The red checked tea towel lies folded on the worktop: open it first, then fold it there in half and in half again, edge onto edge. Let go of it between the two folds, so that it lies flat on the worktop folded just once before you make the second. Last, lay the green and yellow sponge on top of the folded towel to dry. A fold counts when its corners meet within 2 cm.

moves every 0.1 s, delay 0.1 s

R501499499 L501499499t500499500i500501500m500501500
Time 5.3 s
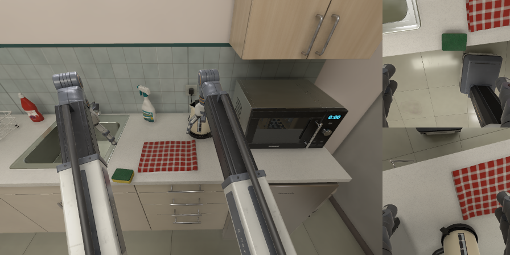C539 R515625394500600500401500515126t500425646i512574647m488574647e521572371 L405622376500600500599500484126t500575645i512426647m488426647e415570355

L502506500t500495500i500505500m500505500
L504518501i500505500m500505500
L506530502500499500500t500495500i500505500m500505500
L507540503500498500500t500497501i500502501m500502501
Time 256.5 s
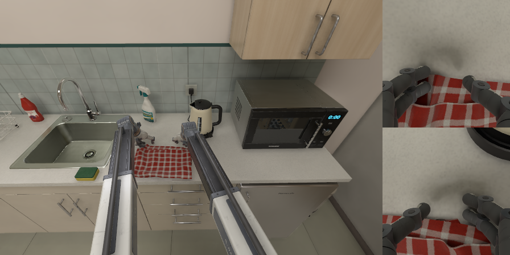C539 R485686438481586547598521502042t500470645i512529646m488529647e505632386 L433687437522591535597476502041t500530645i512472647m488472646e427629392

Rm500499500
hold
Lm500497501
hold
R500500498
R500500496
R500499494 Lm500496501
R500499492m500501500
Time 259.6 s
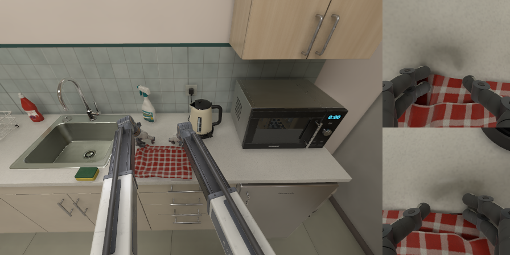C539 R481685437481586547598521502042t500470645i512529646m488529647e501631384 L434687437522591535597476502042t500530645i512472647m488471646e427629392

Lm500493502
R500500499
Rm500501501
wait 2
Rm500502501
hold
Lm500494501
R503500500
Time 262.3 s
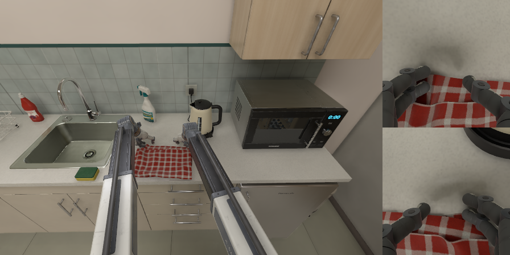C539 R487686437481586547598521502042t500470645i512529646m488528647e506632385 L434687437522591535597476502042t500530645i512472647m488471647e427629392

R495495499
R491498499m500502500
R492502498m500496499
R496505498m500494498
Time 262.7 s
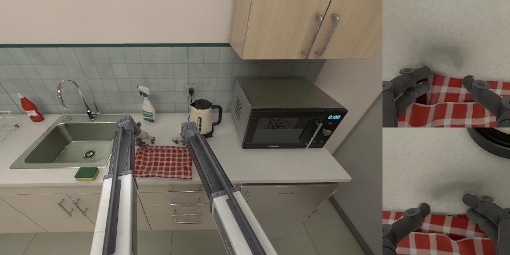C539 R485685437481586547598521502045t500470645i512529646m488535648e505631385 L434687437522591535597476502042t500530645i512472647m488471646e427629392

R499504498
Rm500496499
hold
Rm500498501 Lm500495501
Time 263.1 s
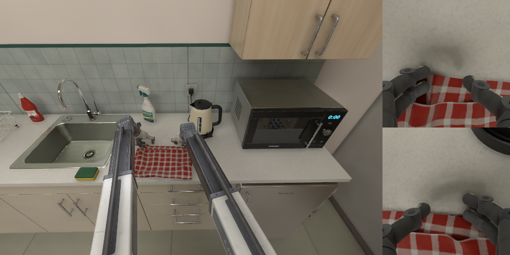C539 R484686437481586547598521502042t500470645i512529646m488529646e504632385 L434687437522591535597476502042t500530645i512472647m488470646e427629392

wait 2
Rm500500501
R500501500m500501501 Lm500495502
R503500500
R506500500m500502501
R508500500 Lm500495501
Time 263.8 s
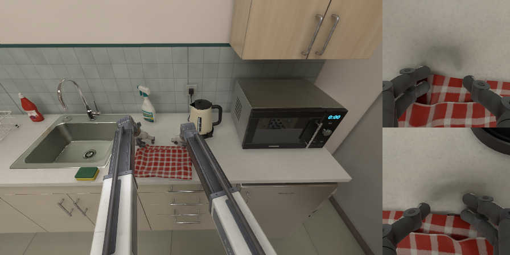C539 R485686437481586547598521502040t500470645i512529646m488526646e504632385 L434687437522591535597476502042t500530645i512472647m488471647e427629392

R509500500m500504501
R509500499m500505502
R509500499m500506502
R509500499m500507502
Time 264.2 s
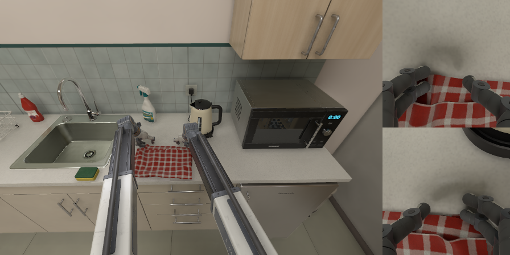C539 R488686437481586547598521502040t500470645i512529646m488525646e507632385 L434687437522591535597476502042t500530645i512472647m488471647e427629392

R509500500
R509500500m500508501
R510500500m500509501
R510500500m500509501
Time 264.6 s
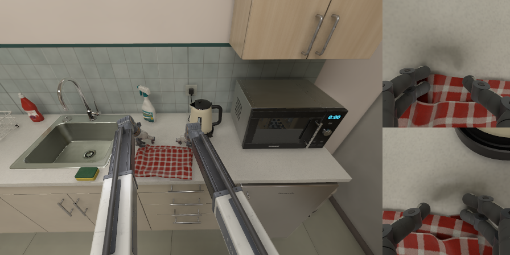C539 R491686437480586547598521502040t500470645i512529646m488526646e510632385 L434687437522591535597476502042t500530645i512472647m488471647e427629392

R509500500m500509501
R506500500m500509501
hold
R502500499
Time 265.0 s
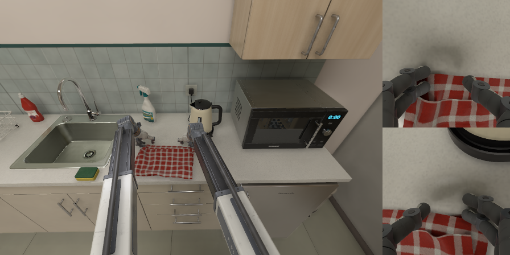C539 R494686437481586547598521502041t500470645i512529646m488528646e512632385 L434687437522591535597476502042t500530645i512472647m488471647e427629392

Rm500509502
Lm500494501
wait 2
R503501500
R506500500
R508500499
R508500499
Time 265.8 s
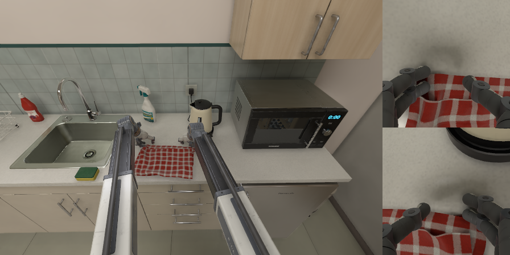C539 R495686437481586547598521502042t500470645i512529646m488529647e513632385 L434687437522591535597476502042t500530645i512472647m488471647e427629392

R507500500
hold
hold
Rm500507501
